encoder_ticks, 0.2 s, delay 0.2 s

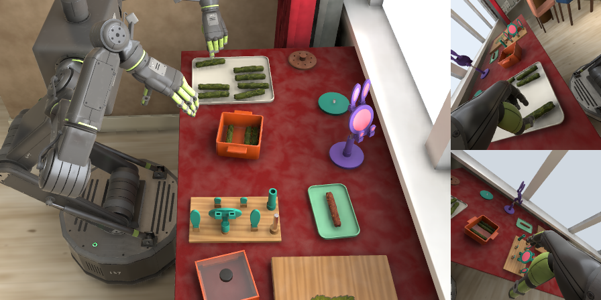R joints 126 75 -67 130 -76 109 -120, 298 -291 321, -1 0 -100, 100 -7 -1, 96, tips 15 -12 123, 21 106 124, 4 106 125, -13 107 122, -28 104 102. L joints 80 79 -83 123 107 -57 -36, 359 229 63, 0 0 -100, -27 96 0, 13, tips 15 -27 124, 15 -67 125, 7 -44 74, -9 -40 66, -21 -39 60. Torso joints 321. Base. Camera 467 -1131 1142, -3 65 -76, 100 4 0
3486,2906,1286,3527,1181,3291,679,96,15,-12,123,21,106,124,4,106,125,-13,107,122,-28,104,102,2953,2941,1107,3452,3268,1400,1639,13,15,-27,124,15,-67,125,7,-44,74,-9,-40,66,-21,-39,60,321,0,0,2048

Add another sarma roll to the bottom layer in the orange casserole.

3486,2907,1286,3527,1181,3291,679,96,15,-12,123,21,106,124,4,106,125,-13,107,122,-28,104,102,2896,2935,1080,3445,3225,1461,1616,13,15,-27,124,15,-67,125,7,-43,74,-9,-41,66,-21,-39,60,321,0,0,2048
